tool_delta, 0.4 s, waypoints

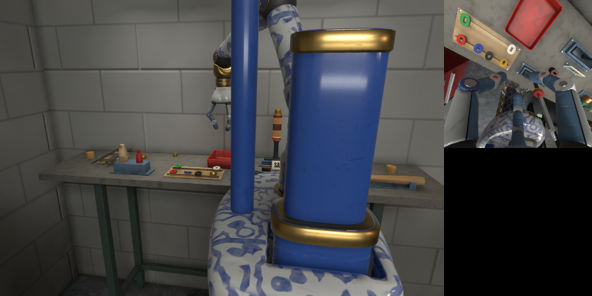R 8 234 1104, 1 100 -1, 99 -1 -13, 44, tips 0 -31 146, 26 15 146, -26 15 147. Base. Camera 431, 0 28 96, 100 1 0

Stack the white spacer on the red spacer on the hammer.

R510478551502501534501t500500500i500500500m500500500
